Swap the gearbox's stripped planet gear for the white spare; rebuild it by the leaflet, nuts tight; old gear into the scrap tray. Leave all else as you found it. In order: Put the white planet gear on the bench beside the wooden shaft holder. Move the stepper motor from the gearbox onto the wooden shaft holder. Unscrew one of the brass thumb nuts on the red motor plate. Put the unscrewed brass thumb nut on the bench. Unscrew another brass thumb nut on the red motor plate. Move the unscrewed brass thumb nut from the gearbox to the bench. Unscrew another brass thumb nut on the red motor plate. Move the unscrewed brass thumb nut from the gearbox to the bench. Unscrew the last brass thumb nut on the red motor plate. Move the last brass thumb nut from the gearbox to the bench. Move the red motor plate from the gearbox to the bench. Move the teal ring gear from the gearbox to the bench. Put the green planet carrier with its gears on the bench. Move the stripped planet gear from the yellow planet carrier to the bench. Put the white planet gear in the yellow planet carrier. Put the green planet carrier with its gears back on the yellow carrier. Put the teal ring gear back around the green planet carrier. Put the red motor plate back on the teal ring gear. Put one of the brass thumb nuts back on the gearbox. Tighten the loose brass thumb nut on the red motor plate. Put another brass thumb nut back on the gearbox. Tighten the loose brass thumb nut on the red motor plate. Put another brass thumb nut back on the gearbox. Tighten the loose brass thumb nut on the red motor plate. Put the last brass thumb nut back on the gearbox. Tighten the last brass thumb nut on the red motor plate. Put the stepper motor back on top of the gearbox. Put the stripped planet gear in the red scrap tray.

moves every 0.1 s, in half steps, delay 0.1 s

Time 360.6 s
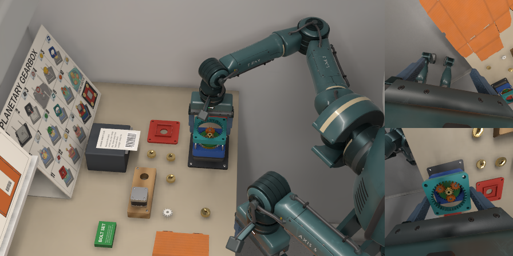C546 R521793532500600501400500506092e588734565 L540757406500600499445500584110e595712356

R492470422
R490496408
R492528408
R492554420
R493576436
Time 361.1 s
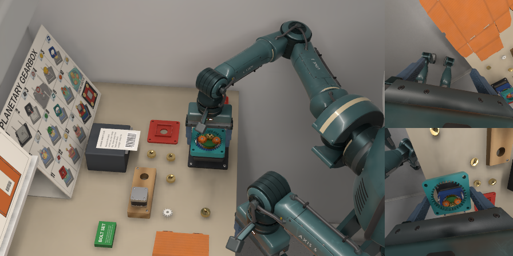C546 R519789511500600502400500506092e573736562 L540757406500600499445500584110e595712356

R494586450
R496586462
R497580472
R499560482
R500538494
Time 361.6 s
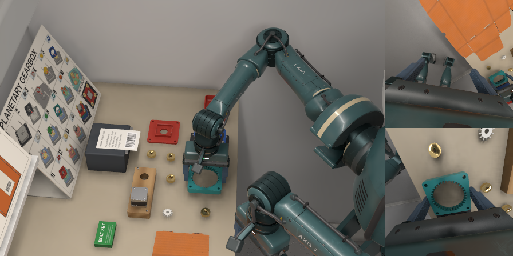C546 R518810499500600501400500506092e560739557 L540757406500600499445500584110e595712356

R500518500
hold
hold
R500504500500500500512
hold
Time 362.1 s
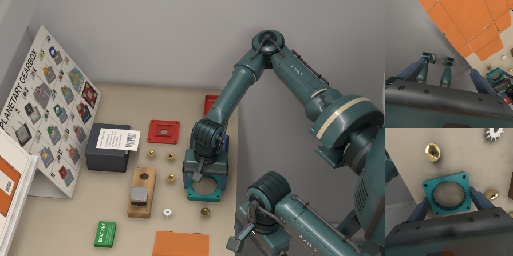C546 R518815498500600501400500506092e559739557 L540757406500600499445500584110e595712356

hold
hold
R498498502
R500482504
R500464508
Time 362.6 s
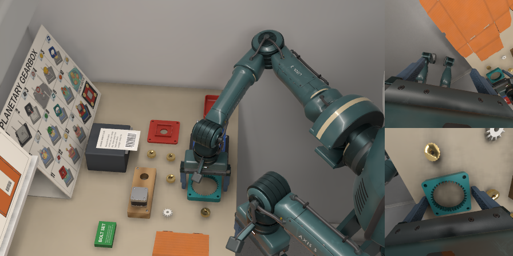C546 R518815498500600501400500506104e559739556 L540757406500600499445500584110e595712356

R503446524
R504432542500500500471e549492524
R507430558
R507436568
R508442574
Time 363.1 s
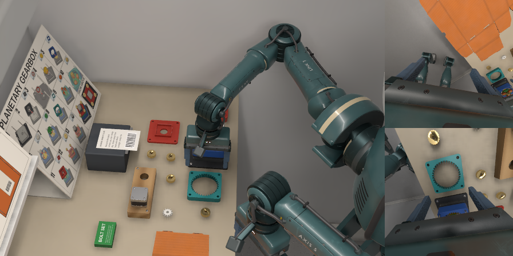C546 R519799508500600501400500506088e569737561 L540757406500600499445500584110e595712356

R508448578
R508472584
R508496584
R505508566
R504510544
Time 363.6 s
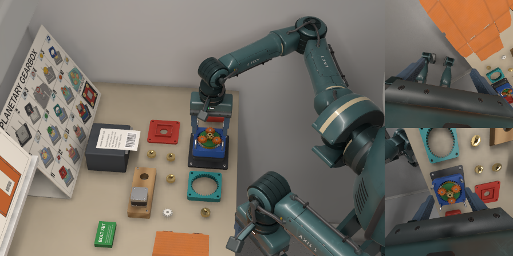C546 R521791529500600501400500506075e585734565 L540757406500600499445500584110e595712356

R501506522
R500502508
hold
hold
R500512500e498508500
R500526500
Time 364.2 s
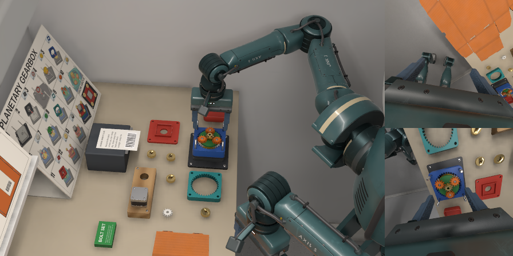C546 R521792533500600501400500506075e589733565 L540757406500600499445500584110e595712356

R500534500
R500538500
R500534500
R500526500
R500514500
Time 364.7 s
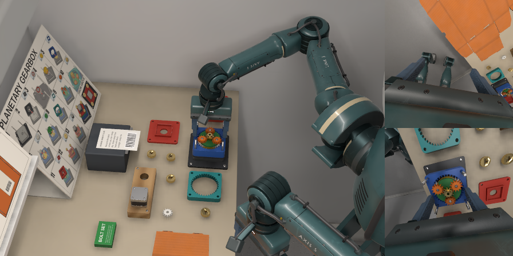C546 R521801533501600501400501506075e588734565 L540757406500600499445500584110e595712356

hold
hold
R500502500500500500476
hold
hold
hold
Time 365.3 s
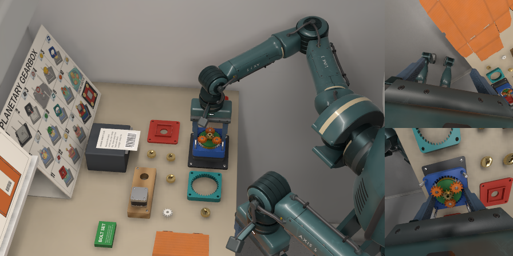C546 R521803533500600501400500506066e588733565 L540757406500600499445500584110e595712356

hold
hold
hold
hold
R502484500
R502466502
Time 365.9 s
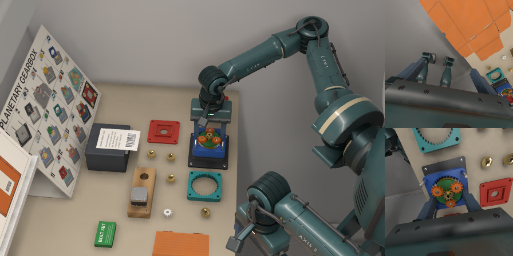C546 R521803533500600501400500506061e588733565 L540757406500600499445500584110e595712356

R498448502500504500500e508502502
R494438508500514500500e506504502
R484438535500536500500e502498500
R473448561500554500500e500496500
R464474582500558500500e490496498
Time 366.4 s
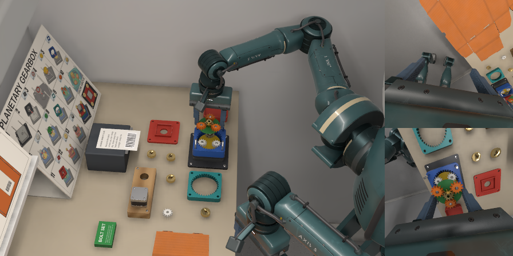C546 R520789537500600501402500519061e589733565 L540757406500600499445500584110e595712356

R458502592500554500500e484502499
R460534590500550500500
R464556584502550502500
R466570578502550502500
R467576572502548502500
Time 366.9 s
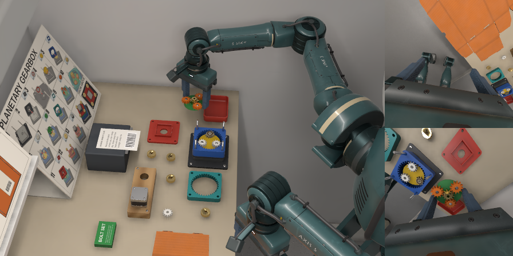C546 R510792560501600500423501564061e584734565 L540757406500600499445500584110e595712356

R471578563502546500500
R477574553502542500500
R486558533502528502500e474518495
R495542512502514502500
R498522502
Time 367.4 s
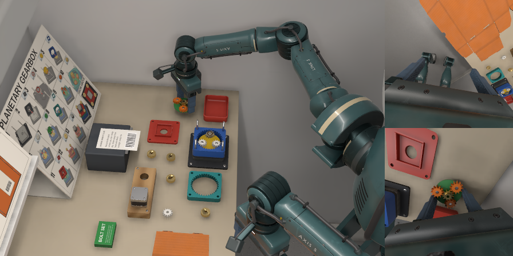C546 R504811575501600500453500588061e575737563 L540757406500600499445500584110e595712356

hold
hold
hold
R500504500500500500514
hold
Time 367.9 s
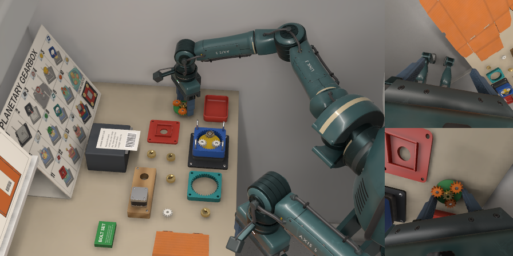C546 R503813575501600501455500589062e574738563 L540757406500600499445500584110e595712356

hold
hold
R500488500
R500472500
R502448496500498500500
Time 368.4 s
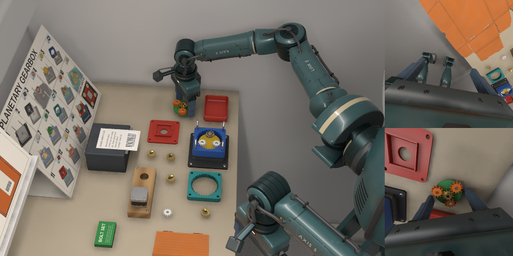C546 R503812575501600501455500589075e574738563 L540757406500600499445500584110e595712356

R505426488500492500500
R515420471500480500460
R525432447500464500460e536494508
R533446426500452500460
R536456420500446500467
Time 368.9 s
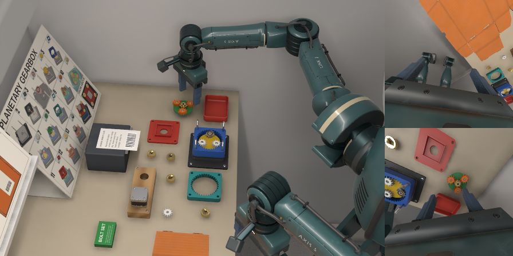C546 R507794566500600501438499579058e581735564 L540757406500600499445500584110e595712356

R540460416498444498500
R540462414498444498500
R538472414500446498500e516502501
R540488414500448498500
R533520428498452498500
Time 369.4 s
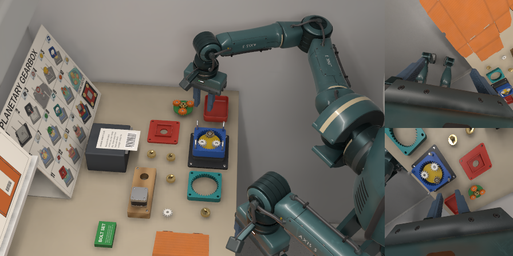C546 R517785544500600502408499539030e589733565 L540757406500600499445500584110e595712356

R520558455498456498500
R509574478498464498500
R504560490498474500500
R504536496500486500500
R502514498500494500500
